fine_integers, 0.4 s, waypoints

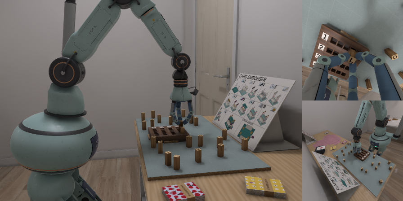R 428 -28 89, 0 0 -100, -1 -100 0, 16, tips 0 -16 146, 14 8 147, -14 8 146. Base. Camera 189 -1007 364, 11 98 -18, 99 -12 -3
42758,-2783,8934,-31381,83,-14,1584,0,-1575,14571,1383,778,14663,-1373,849,14602,0,0,0

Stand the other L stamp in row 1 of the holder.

42775,-2805,8626,-31517,596,-293,123,0,-1324,14479,843,538,14433,-811,650,14342,43,-33,3
